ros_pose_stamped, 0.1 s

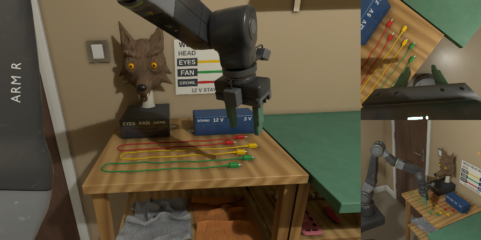R 419 -377 145, 17 -21 -96, -75 -66 1, 55. Camera -75 -206 347, 94 -3 -34, -4 -100 -3
pose: {position: {x: 0.4194, y: -0.3770, z: 0.1445}, orientation: {x: 0.904, y: -0.405, z: 0.124, w: 0.061}}
gripper: {position: 0.0550}

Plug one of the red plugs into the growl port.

pose: {position: {x: 0.4727, y: -0.3777, z: 0.1307}, orientation: {x: 0.844, y: -0.504, z: 0.154, w: 0.095}}
gripper: {position: 0.0450}
